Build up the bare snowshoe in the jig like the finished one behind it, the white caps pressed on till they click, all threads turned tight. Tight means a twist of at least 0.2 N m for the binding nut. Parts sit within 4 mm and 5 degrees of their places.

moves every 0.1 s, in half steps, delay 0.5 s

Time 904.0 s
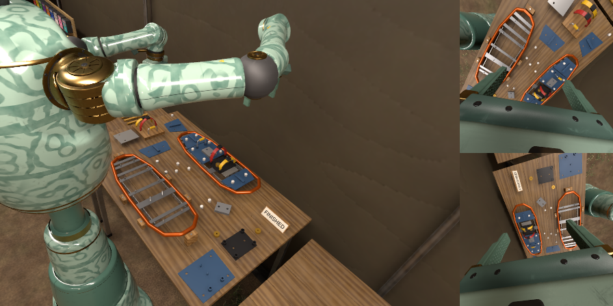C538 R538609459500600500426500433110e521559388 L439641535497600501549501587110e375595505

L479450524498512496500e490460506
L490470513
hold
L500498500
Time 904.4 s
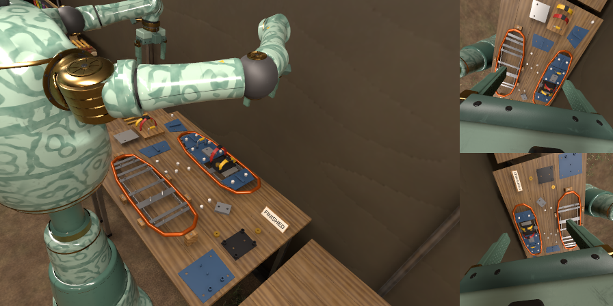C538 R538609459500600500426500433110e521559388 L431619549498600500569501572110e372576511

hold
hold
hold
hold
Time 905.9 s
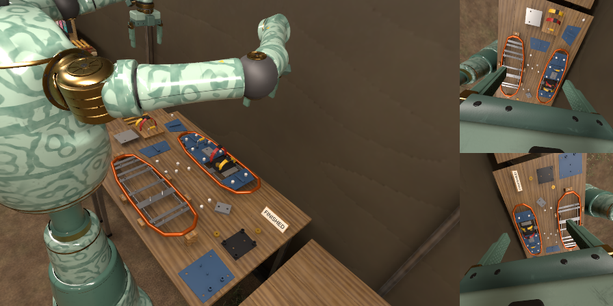C538 R538610459500600500426500433110e521560388 L428610553500600500574500567110e371571512

R499552498e502550499 L499550498e496552502
R499548498e502550499 L499548498e497550503
R500542500e502548499 L500544500e499548503
R500546500e502550499 L498546501e499550503
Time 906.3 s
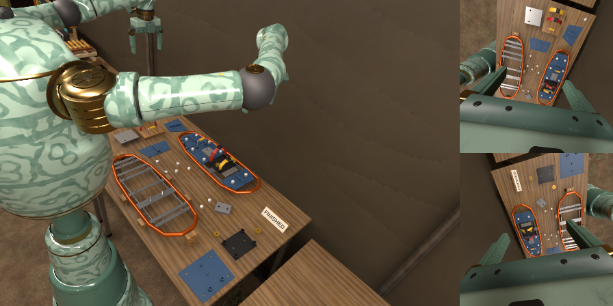C538 R538618459500600500426500433110e521569388 L428619553500600500574500567110e371580512

R500546500e502550499 L500546500e497548503
R499546498e502548499 L499544498e497548503
R499544498e502546499 L499544498e497548503
R499544498e502548499 L499544498e497548503
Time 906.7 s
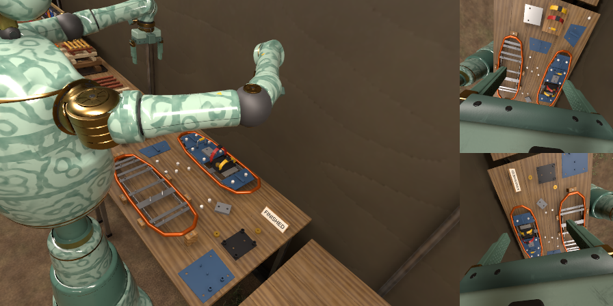C538 R538629459500600500426500433110e521579388 L428629553500600500574500567110e370590512

R498544501e503548501 L500544500e498548505
R498548501e503550501 L500546500e498550505
R500546500e504550498 L500546500e498550505
R499546498e504550498 L499548498e496550506
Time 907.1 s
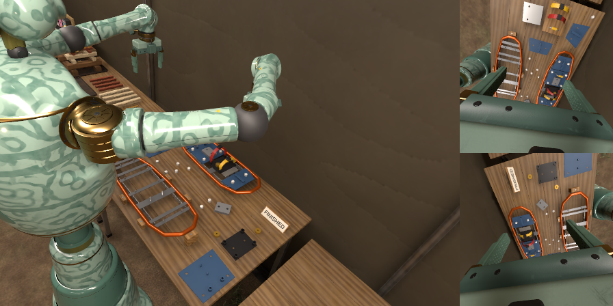C538 R538639459500600500426500433110e522590388 L428639553500600500574500567110e370601513

R499546498e504550498 L499546498e496548506
R499542498e504546500 L498542501e496544506
R500542500e504544500 L498540501e496544506
R500540500e504544500 L499542498e494544507
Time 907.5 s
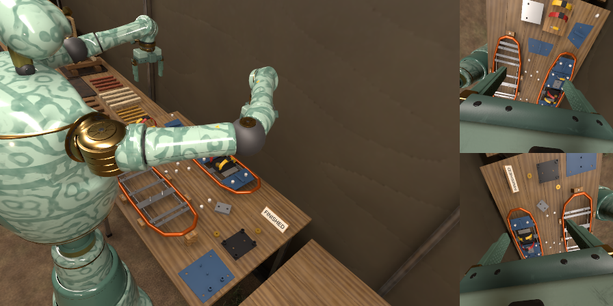C538 R538649459500600500426500433110e523600388 L428649553500600500574500567110e370611514

R499540498e504546498 L499542498e495542509
R497538499e504546498 L500538500e495540509
R497532499e504542500 L499530498e495536509
R499522498e504532500 L497520499e495526509
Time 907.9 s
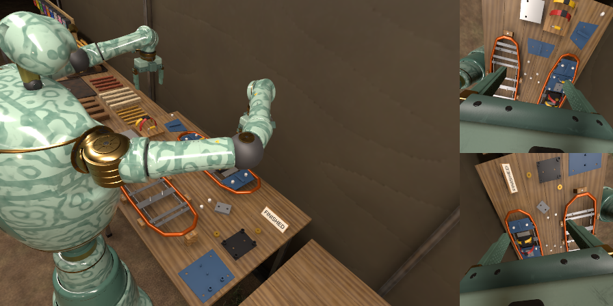C538 R538659459500600500426500433110e523610388 L428659554500600500574500567110e369621515

R499510498e502518499 L497510499
hold
hold
L499502498
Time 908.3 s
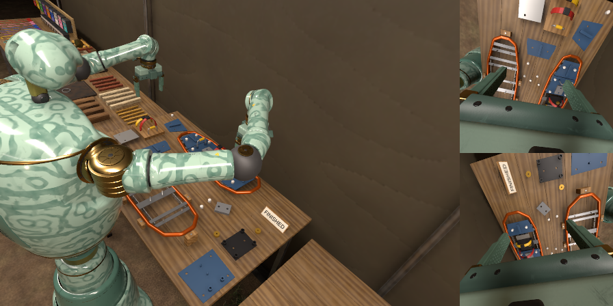C538 R538667459500600500426500433110e524620388 L428667553500600500574500567110e368630517

R500500500
hold
R498502501 L499502498
R498508501e500512500 L499508498e497508503
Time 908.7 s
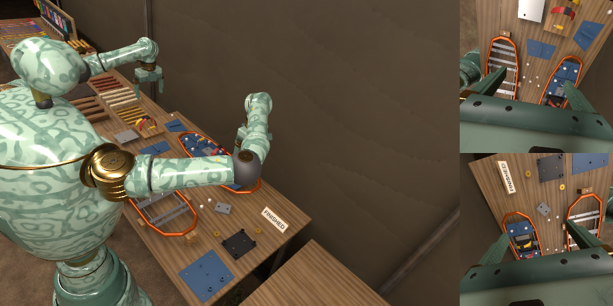C538 R538668459500600500426500433110e525622388 L428668553500600500574500567110e367631518

R500518500e502522499 L500518500e497518503
R502530499e504534498 L501530502e496528506
R500538500e504542500 L501536502e495536509
R499548498e506552500 L497548499e494548511
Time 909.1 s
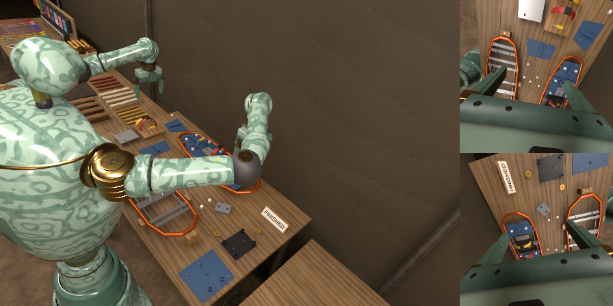C538 R538668459500600500426500433110e525622388 L428669553500600500574500567110e367631518

R500552500e506552500 L500554500e494550511
R500554500e506554500 L500556500e494550511
R498552501e507552501 L500552500e494548511
R497546499e506548500 L500544500e494544511
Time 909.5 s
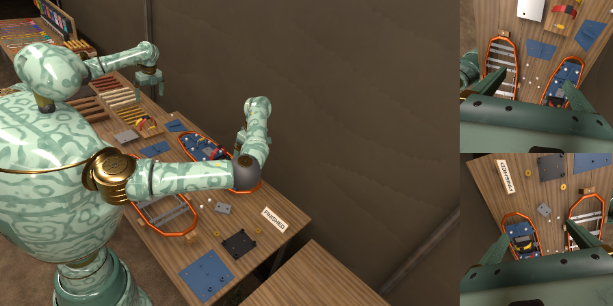C538 R538675459500600500426500433110e525629388 L428675553500600500574500567110e367637519

R499540498e506544500 L499540498e496540510
R499534498e507540501 L499534498e496534510
R499536498e507540501 L500536500e496536510
R500540500e507542501 L498540501e496538512
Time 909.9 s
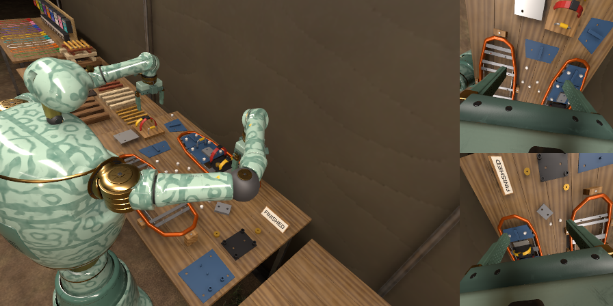C538 R538686459500600500426500433110e527640388 L428686554500600500574500567110e365647521

R500540500e507542501 L498540501e495538513
R500536500e507542501 L500536500e495538513
R499540498e507546501 L499540498e496540512
R498536501e507542501 L499536498e496536512
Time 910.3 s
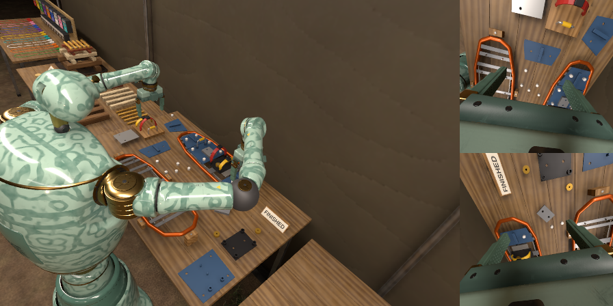C538 R538694459500600500426500433110e528649388 L428695554500600500574500567110e364655524

R497538499e507542501 L499538498e496536512
R499538498498500501500e507542501 L499538498e496536512
R499536498e507540501 L500534500e496532512
R500532500e507538501 L500532500e496532512
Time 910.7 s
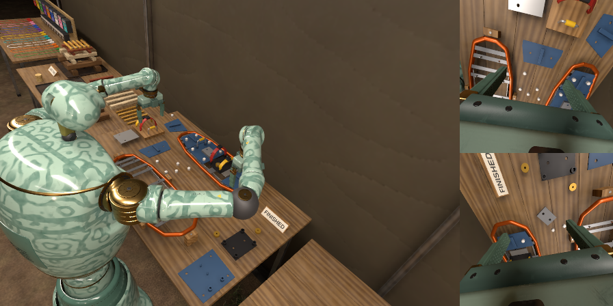C538 R538703459500600500426500433110e530658388 L428703554500600500574500567110e363664526

R500534500e508540499 L497534499e495534513
R499536498e508542499 L499536498e495534515
R499540498e508546499 L500540500e495536515
R499538498e508546499 L500538500e495536515
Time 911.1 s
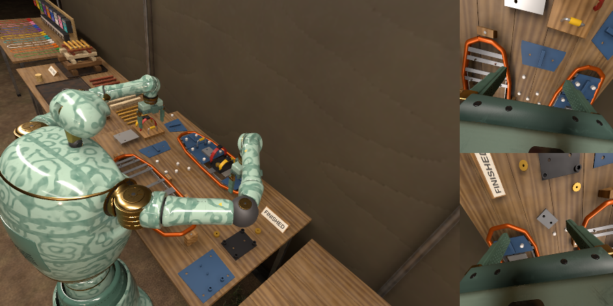C538 R538711459499600499426499433110e531667388 L428711554500600500574500567110e362671529

R497538499e509546501 L499538498e493534516
R497534499e509548501 L498534496e493532516
R499526498502500499500e509544501 L497526499e493528516
R499516498e506530500 L497514499e496516510
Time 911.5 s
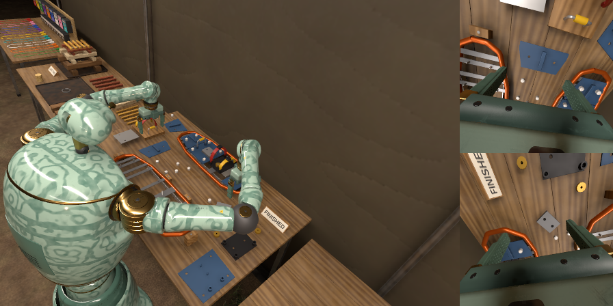C538 R538719459499600499426499433110e533676388 L428719554500600500574500567110e360679532

Re503514501 Le497502503
hold
hold
hold
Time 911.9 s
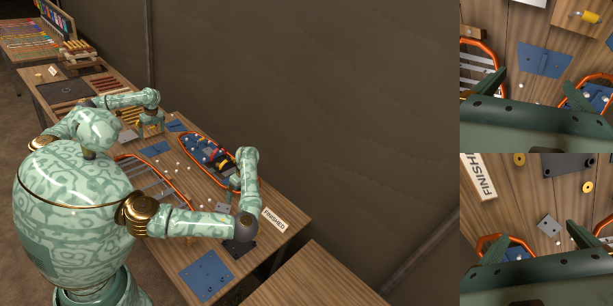C538 R538726459500600500426500433110e535686388 L428727553500600500574500567110e359685535

hold
L503514503502500499460
R497498499 L505532507502502499460
L509552511500502500460
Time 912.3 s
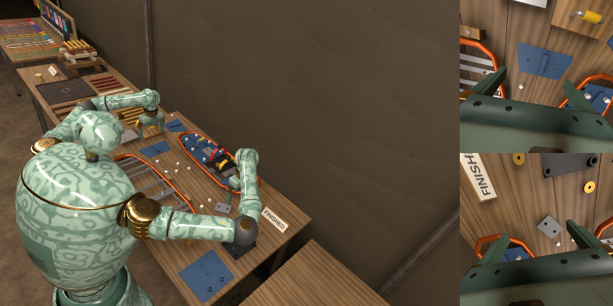C538 R538727459500600500426500433110e535688388 L428727553500600500574500567110e359685535

L510560515499500498465
L510556513499500498500
L508544510
L505524507
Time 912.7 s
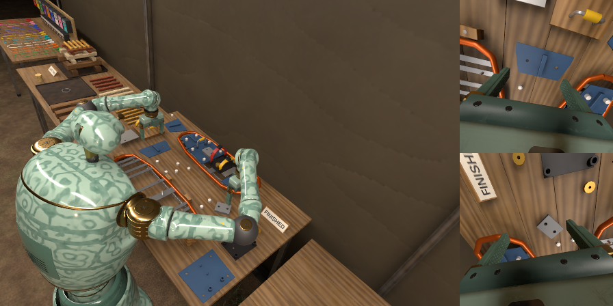C538 R538727459500600500426500433110e535688388 L428730554500600500574500567070e359688535

hold
hold
hold
L499500498
